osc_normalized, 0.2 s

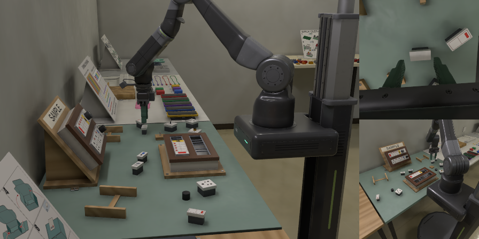R 507 -318 69, 0 1 -100, -14 -99 -1, 53. Base. Camera 552 1292 544, -11 -95 -29, -99 12 -1

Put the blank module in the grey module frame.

[0.005, -0.015, -0.014, 0.000, 0.002, -0.009, 0.04, 0.000, 0.000, 0.000]
